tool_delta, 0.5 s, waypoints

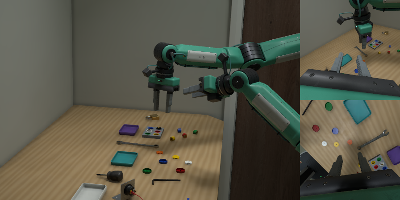R 59 524 1746, -3 100 -5, -82 1 57, 42. L 150 420 1587, -72 37 59, 69 38 61, 37. Camera 700, 1 27 96, 100 -3 0

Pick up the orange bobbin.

R492501616 L401546542
